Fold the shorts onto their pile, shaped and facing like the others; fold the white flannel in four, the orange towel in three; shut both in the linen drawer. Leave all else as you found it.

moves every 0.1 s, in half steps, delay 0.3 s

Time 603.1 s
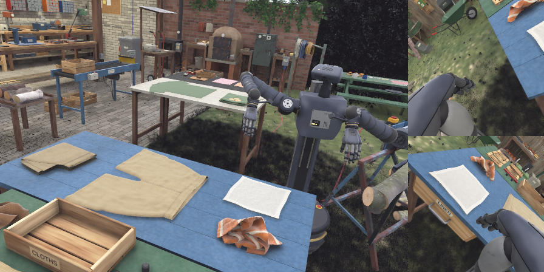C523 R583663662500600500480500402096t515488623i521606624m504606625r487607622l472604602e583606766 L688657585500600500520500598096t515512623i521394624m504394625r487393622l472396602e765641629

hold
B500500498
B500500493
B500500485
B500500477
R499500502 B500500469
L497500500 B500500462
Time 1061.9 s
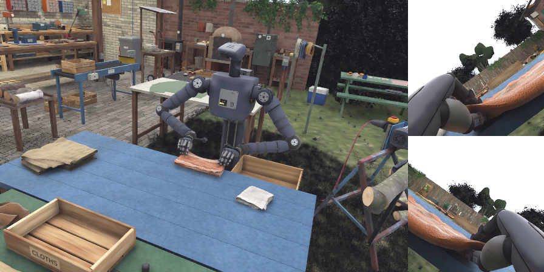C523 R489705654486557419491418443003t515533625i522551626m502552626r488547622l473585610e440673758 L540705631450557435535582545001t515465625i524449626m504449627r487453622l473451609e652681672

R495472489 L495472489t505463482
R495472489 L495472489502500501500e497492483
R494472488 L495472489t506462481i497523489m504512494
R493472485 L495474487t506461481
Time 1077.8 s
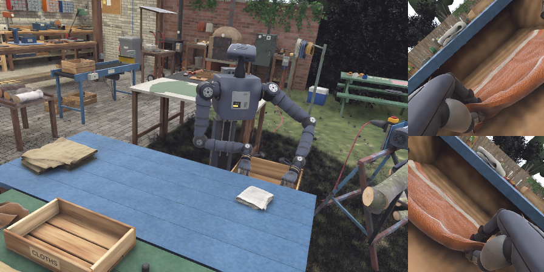C523 R584742650494594466484465408003t516532625i522550625m505552626r488547622l473584610e511703704 L635742627478594472557535574000t514464625i522449626m503449626r487453622l473451609e688662717

R495502489496500502500 L495504489496500502500
R495502489496498502500 L496502488
R495502489497498500500 L495502489496500502500
R495500489496500499500e494498488 L496502488
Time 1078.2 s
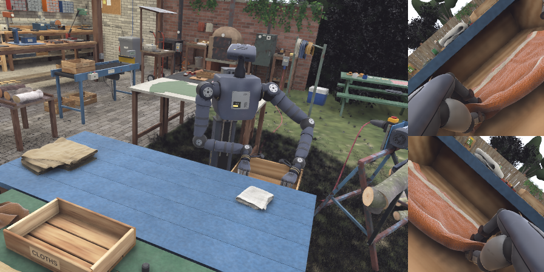C523 R583743647494593463484462409003t515532625i522550625m505552626r488547622l473584610e510703703 L634743625477593470556538573000t514464625i522449626m503449626r487453622l473451609e687665717

R492500490 L495504489498500503500
R494502491497500500500 L496502488498500503500
R495502489496500502500 L495502489496500502500
R495502489496500502500 L497502491496500502500
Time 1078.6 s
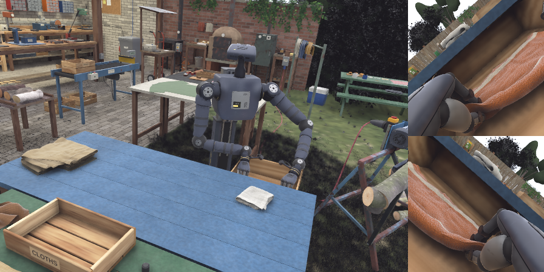C523 R582743645494591459485458410003t516533625i522550626m505552627r488547622l473584610e509703701 L633743622475591467555541572000t514464625i522449626m503449626r487453622l473451609e685667717

R495502489497500500500 L494502491e487518505
R495500489496500499500 L495502489498500503500e486518502
R494500488 L495504489496500502500
R494502491497500500500 L495502489
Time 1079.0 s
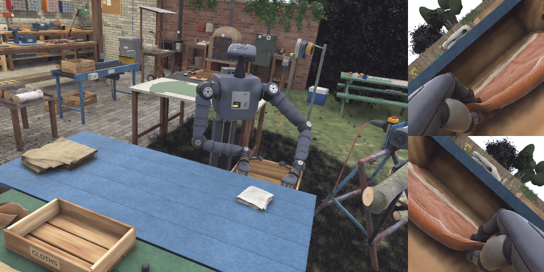C523 R581743643493590457485456411003t516533625i522550626m505552627r488547622l473584610e508702700 L632743620473590465555544571000t514464625i522448626m503449626r487453622l473451609e683670717

R497502493497500500500 L496502492499500502500
R500500497
hold
hold
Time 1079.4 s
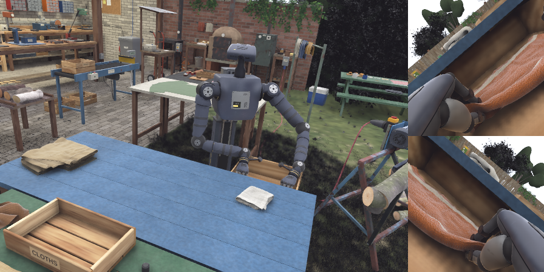C523 R580743640493589454485454413003t516533625i522550626m505552627r488547622l473584610e507702699 L631743618472589464554546570000t514464625i522448626m503449626r487453622l473451609e680673717

hold
R500500500t504540480i497480490m500489493r499504501l500499500 L500500500t506461480i497522489m502510494r500497501l499497501
R500498500t501516493i499501498m499506498r499515502 L500498500t503485493i499500498m501493498r499485502l497486502
R500498503t500488499i500523501m499519500r499526502 L502498501t501514500i499477501m501479500r498473502l498473501
R500498503t500480500i499529500m500522500r500525500 L502498501t501525500i499476500m501477500r500475500l500475500
R500496503t500475500i499528498m500520499r500519498 L500496503t501529500i499479498m502480499r501484499l502480498
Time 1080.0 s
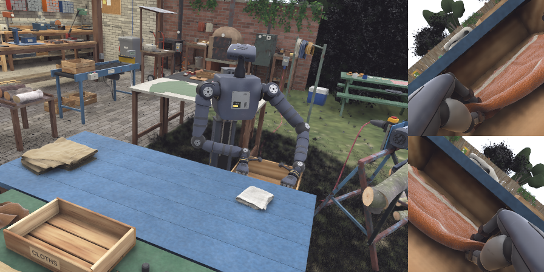C523 R580743640493588454485453413004t515533625i522550626m505553626r487549622l473583610e507702699 L631743618471589463554547570000t514463625i522448626m503449626r487451622l472449610e680673717

R502496501t500485500i499514499m500513499r500510499 Lt500517499i500487498m501487499r502491498l502491498
R502496501t500496499i500504499m500506499r501506499 L499496502t500505499i500494499r501494499l501494499
R502496501t500501500i500499500m500502500 L500496503i500498500m500497500
R500496503
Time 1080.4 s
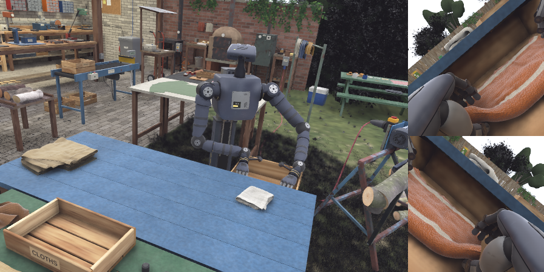C523 R580742640493588454486453413043t515517625i521577626m504574626r487575623l472583610e507702699 L631742618471589463554546570042t515483625i521425626m504426626r487425623l471423610e681672717

R500498503502500501500 L500496503
R500498503 Lt500499500
R502496501 L500496503
R500496503
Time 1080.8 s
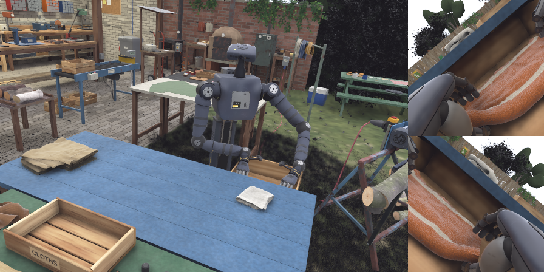C523 R580741641493589454486454413052t515513624i521581625m504580625r488581622l473583610e508702699 L632742619471589463554546570054t515488624i521419625m504419625r488419622l472417609e681672717

R500496503 L502496501501500498500
L500496503
R502498501 L500496503
R500496503 L502496501
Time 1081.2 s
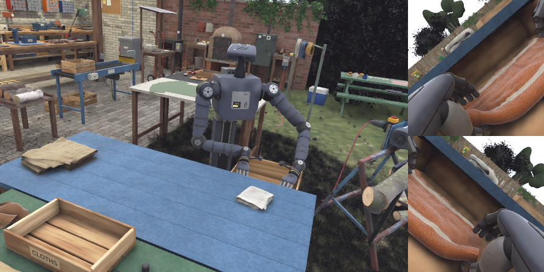C523 R580741642492589455486454412052t515513624i521581625m504580625r488581622l473583610e508702700 L632741619471589463554546570053t515487624i521420625m504419625r488419622l472417609e682671718

R500496503 L502496501
R500496503500502500500 L500496503
hold
hold
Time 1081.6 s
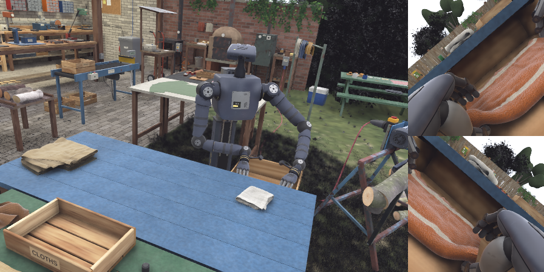C523 R581740642492589455486454412052t515513624i521581625m504580625r488581622l473583610e508702700 L632740620472589464554546571053t515487624i521420625m504419625r488419622l472417609e683670718

R500500500 L500498500
hold
hold
R502500504503500500500 L501500506502500497500
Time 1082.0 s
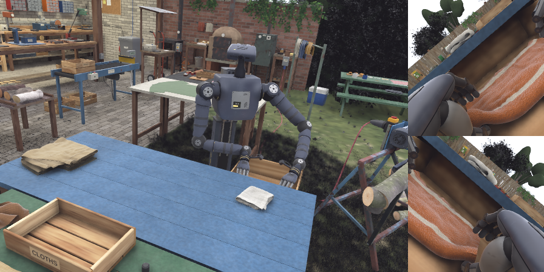C523 R581740642492589455485454412052t515513624i521581625m504580625r488581622l473583610e508702700 L632740620472589464554546570053t515487624i521420625m504419625r488419622l472417609e683670718

R504498508506498499500 L503502509503498495500
R505498513508498499500 L505500513506498495500
R507500517511500498500 L507500517507500493500
R511498522511500498500 L510498521507500493500
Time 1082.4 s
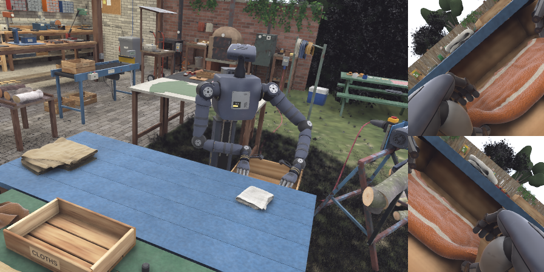C523 R581740643492589455485455412052t515513624i521581625m504580625r488581622l473583610e509703700 L632740620473589464555545571053t515487624i521420625m504419625r488419622l472417609e684669718

R512496525511500498500 L512498525509500494500
R510494524508500499500 L510494524508500496500
R509490518508500499500 L508488520506500495500
R505482513 L505480513
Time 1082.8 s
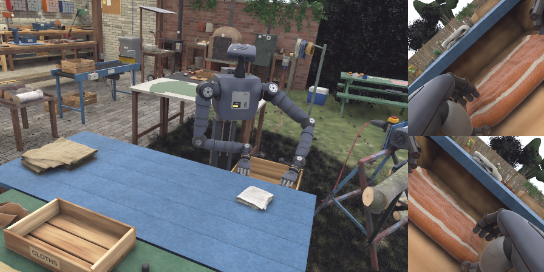C523 R583739647494593463485462409052t515513624i521581625m504580625r488581622l473583610e509703702 L634740625478593469556538574053t515487624i521420625m504419625r488419622l472417609e687664717

R503474509503500500500e502498497 L506472509503500500500
R503468507e502498494 L503470507503500500500
R500468503e503500495 L500468503
R500470500 L500470500
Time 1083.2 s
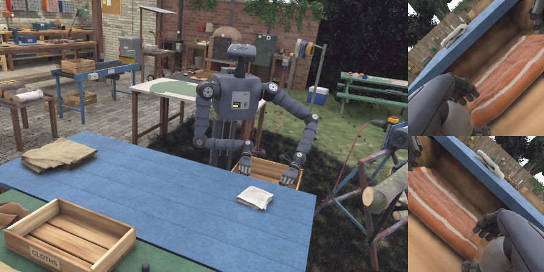C523 R585737651495594467485467407052t515513624i521581625m504580625r488581622l473583610e511703704 L636737629480594473557534575053t515487624i521420625m504419625r488419622l472417609e691656716

R500470500 L500470500
R500470500 L500470500
R500470500 L500470500
R500470500 L500470500
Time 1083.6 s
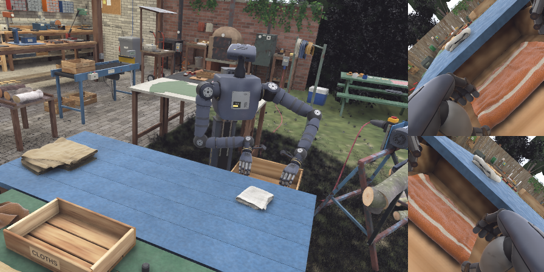C523 R585731652495595468485467407052t515513624i521581625m504580625r488581622l473583610e511703703 L636731630481595473557533575053t515487624i521420625m504419625r488419622l472417609e694649715

R500470500 L498470499
R500474500 L500472500
R500476500 L500476500
R500480500 L500480500
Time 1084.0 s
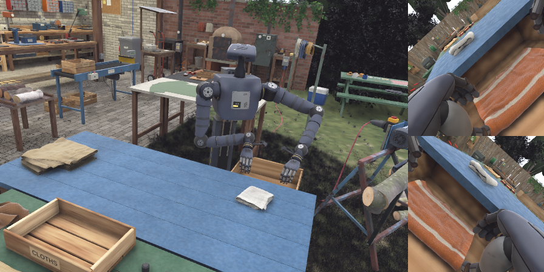C523 R585724652495594468485467407052t515513624i521581625m504580625r488581622l473583610e512703703 L636724630481595474557533575053t515487624i521420625m504419625r488419622l472417609e696642715

R500486500 L500484500
R500492500
Re500498493
hold
